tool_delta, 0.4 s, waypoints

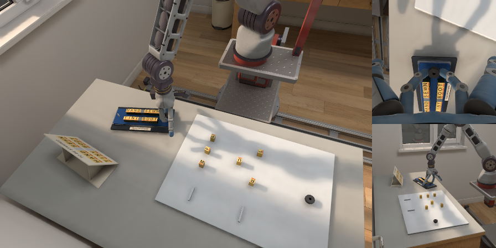R -125 709 550, 1 100 1, -7 1 -100, 126, tips 18 -100 130, 18 103 128, -18 18 149, -18 -19 149. Camera 758, -7 82 57, 100 8 0

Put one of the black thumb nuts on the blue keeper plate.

R491516500500500612500t500500500i500500501m500488496r500513496
